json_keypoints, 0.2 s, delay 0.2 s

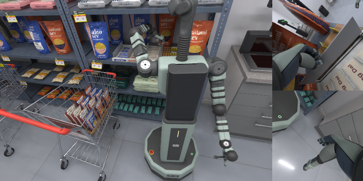R -213 -355 482, -19 -13 -97, 94 -30 -15, 81, tips 13 -10 103, 18 89 104, 3 90 105, -11 90 102. L 592 89 1011, 9 -12 -99, 18 98 -10, 0, tips 13 -33 104, 20 -45 105, 5 -45 105, -8 -36 47. Base. Camera -725 169 1631, 74 11 -67, 8 -99 -8
{"right": {"points": [-190.2, -339.8, 598.4, -260.6, -340.0, 489.0, -165.7, -370.1, 474.3], "thumb": [12.5, -10.4, 103.3], "index": [17.7, 89.0, 104.3], "middle": [3.3, 89.6, 105.3], "ring": [-10.5, 89.9, 102.2]}, "left": {"points": [580.2, 103.4, 1129.9, 593.3, 98.5, 1010.3, 589.7, 78.9, 1012.4], "thumb": [12.5, -32.7, 103.7], "index": [20.2, -44.8, 105.1], "middle": [4.6, -45.1, 105.0], "ring": [-8.2, -35.7, 47.2]}, "base": [0.0, 0.0, 0.000]}

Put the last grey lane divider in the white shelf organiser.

{"right": {"points": [-190.4, -339.9, 598.3, -260.6, -340.1, 488.8, -165.8, -370.2, 474.2]}, "left": {"points": [577.7, 106.1, 1127.1, 592.9, 99.1, 1007.8, 589.3, 79.6, 1010.2], "thumb": [13.3, -42.4, 100.4], "index": [18.7, -38.7, 102.7], "middle": [4.4, -40.8, 102.9], "ring": [-8.2, -35.7, 47.1]}}
